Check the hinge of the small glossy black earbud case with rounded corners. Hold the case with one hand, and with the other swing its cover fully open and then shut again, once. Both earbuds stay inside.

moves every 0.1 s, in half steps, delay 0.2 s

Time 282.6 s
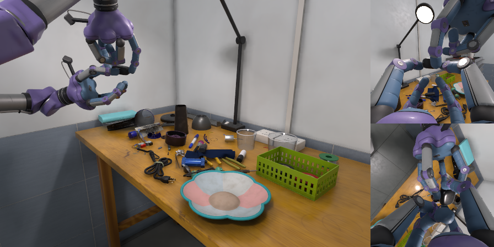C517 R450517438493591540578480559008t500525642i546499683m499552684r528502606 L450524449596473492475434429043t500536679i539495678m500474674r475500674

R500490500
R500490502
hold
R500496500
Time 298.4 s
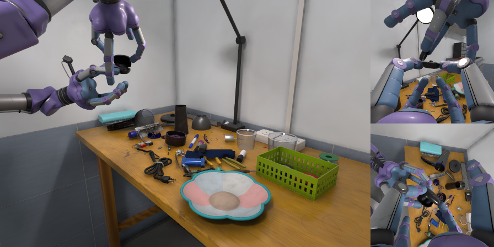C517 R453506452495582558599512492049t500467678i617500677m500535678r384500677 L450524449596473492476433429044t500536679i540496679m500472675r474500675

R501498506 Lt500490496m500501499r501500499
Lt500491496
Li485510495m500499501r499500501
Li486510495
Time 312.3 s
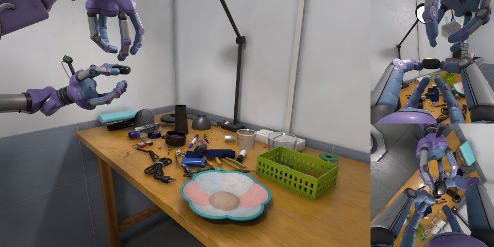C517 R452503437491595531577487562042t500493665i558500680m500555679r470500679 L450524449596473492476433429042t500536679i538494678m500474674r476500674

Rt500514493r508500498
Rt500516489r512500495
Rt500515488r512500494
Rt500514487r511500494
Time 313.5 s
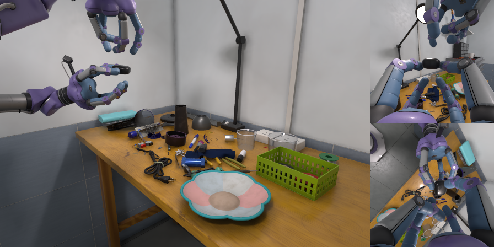C517 R452503437491595531577487562006t500529634i555500678m500555679r501500662 L450524449596473492476433429044t500536679i538495678m500473675r474500675

Rt500503489r507500496
Rt500503491r508500491
Rr508500491
Rt500501497r508500491
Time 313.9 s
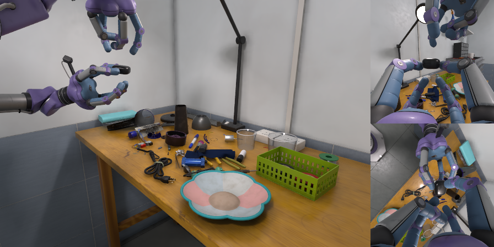C517 R452503437491595531577487562003t500533627i555500678m500555679r511500654 L450524449596473492476433429044t500536679i538495678m500473675r474500675

Rr507500490
Rr507500490
Rr505500492
Rt500499501r505500492
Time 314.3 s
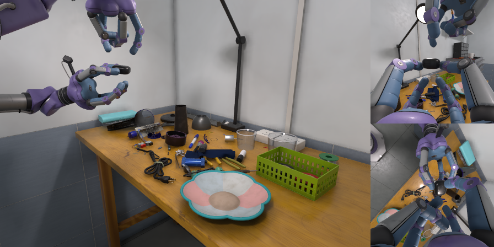C517 R452503437491595531577487562000t500535621i555500678m500555679r518500644 L450524449596473492476433429044t500536679i538495678m500473675r474500675

Rt500499500
Rt500499501r505499492
Rt500499502r505499492
Rt500499503
Rt500499504r504499492
R500502500
R500510500r504499492
R498520500
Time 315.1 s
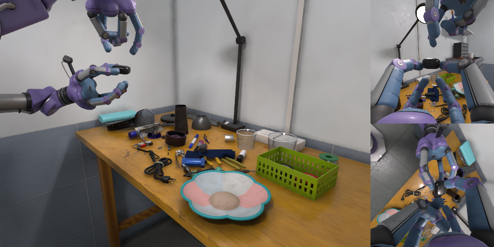C517 R452503437491595531577487562000t500535619i555500678m500555679r519501641 L450524449596473492476433429044t500536679i538495678m500473675r474500675

R496532501502500500500t500499502
R496540501
R496544501502498500500
R496540501r505499492
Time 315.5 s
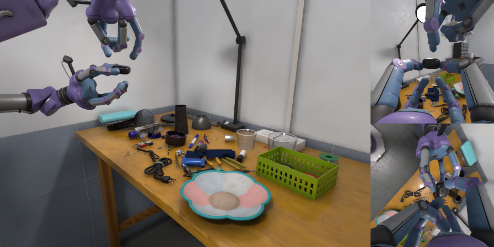C517 R451509437491595531577487562000t500535617i555500678m500555679r519501641 L450524449596473492476433429044t500536679i538495678m500473675r474500675

R498530500502500500500t500499504
R498518500502500500500t500499505
R500510500
hold
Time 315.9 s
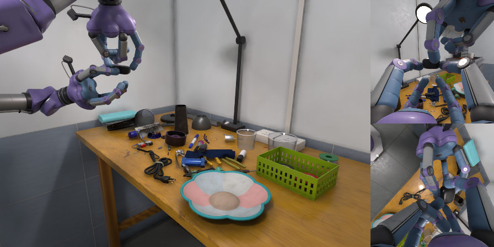C517 R451516438491594533577486562000t500535618i555500678m500555679r520501640 L450524449596473492476433429044t500536679i538495678m500473675r474500675

Rt500499503
Rt500498502
Ri495500501m500493501
Ri495500502m500495502
Rt500499504i495500502m500495502
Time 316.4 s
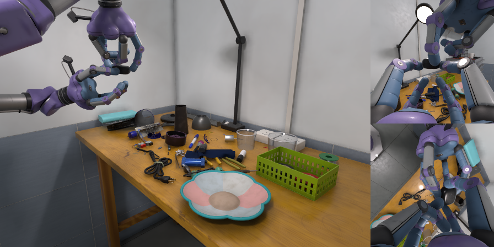C517 R451516438491594533577486562000t500535617i554500679m500554679r519501641 L450524449596473492476433429044t500536679i538495678m500473675r474500675

Ri495500501m500495501
Rt500499505i495501501m499495501
Ri495502501m500495501
Ri495503501m500495501
Ri495503501m501494501
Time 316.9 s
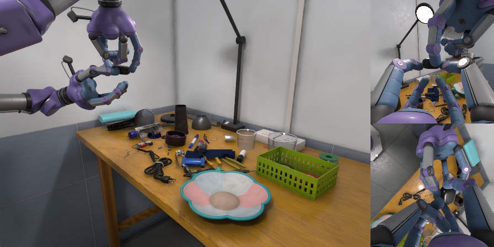C517 R451516438491594533577485562000t500535618i550499682m499550682r519500640 L450524449596473492476434429044t500536679i538495678m500473675r474500675

Rt500499503i493504500m502493500
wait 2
L502500502494502501500t500493498i492509498
L503502504488504500500t500498499i497503499
L503502504486504500500t500501500i501500500m500499500r499500500
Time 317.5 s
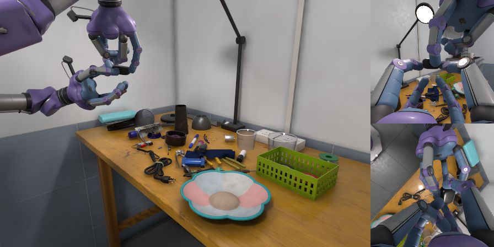C517 R451516438491594533577485562000t500536617i549500683m498549684r520501640 L450525449596473492475432431044t500536679i539495678m500473675r474500675

Rt500499504 L500504502486504502500t500503500i503500500m500496500r496500500
Ri492501498 L490506502490502502500t500505500i505500500m500494501r494500501
L478510502t500515500i515503500m500482503r480500503
R512504498500502500500t500498503 L462516503t500516499i512504500m500481503r480500503
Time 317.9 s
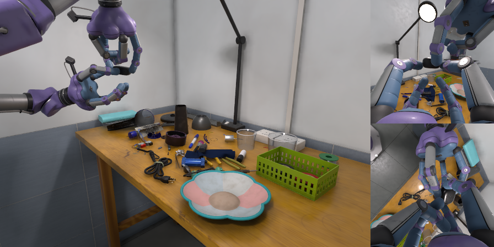C517 R451516438491594533577485562000t500536617i550501684m498549684r520501640 L450525449596473492474427437050t500540679i542494679m500470675r471500675

R528506495500504500500m503495499 L452518503498500500500t500514499i506504500m500484503r483500503
R549512487498510498500i494504499m504495499 L447522501t500503500i500503500
R565520478498518498500 L449520501498500498500t500497500i499502500m500495501r495500501
R584530469498524498500 L451520501
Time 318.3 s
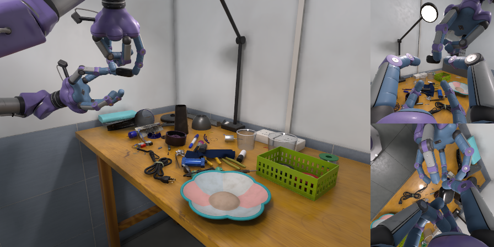C517 R457518436493594532579486560000t500535617i548499683m498548684r520500640 L440529450596473492475426438085t500556678i552499679m500451678r451500678

R595540461497528496500 L453518500498502500500
R598546456497530494500 L464514500498502500500
R595552454497530494500 L474510501
R595558453497530496500
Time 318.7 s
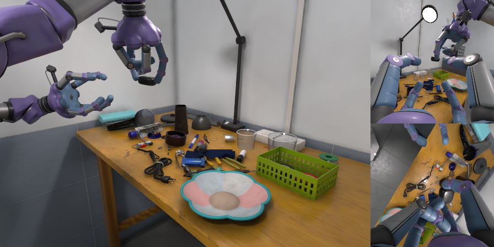C517 R476526429501595531589485543000t500535617i548500683m498548684r520500639 L431532450596474492474425439083t500552678i551500679m500449679r449500679

R593560453497530496500 L496502501
R590564456497530494500
R586568458495530495500
R582574459497528496500
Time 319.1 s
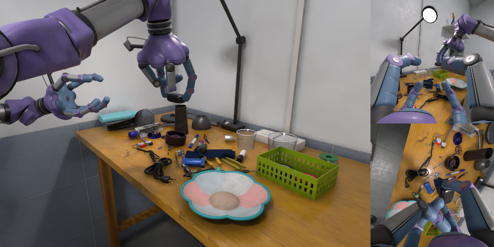C517 R496539419509596527596484523000t500535616i548500683m498548684r520500640 L429533450596473492474425439083t500552678i551500679m500449679r449500679

R580578461497526496500
R575586464497524494500
R568590472497524494500
R553592478499520496500
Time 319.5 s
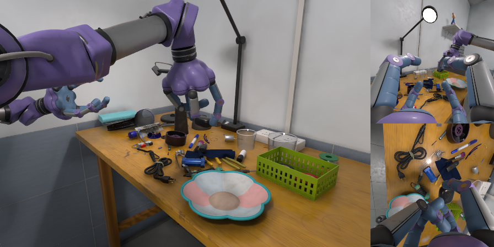C517 R514556410516596521598483504000t500535617i548500683m498548684r520500639 L429533450596473492474425439083t500552678i551500679m500449679r449500679

R542586486499514496500
R527578493499508496500
R518562499
R509546503
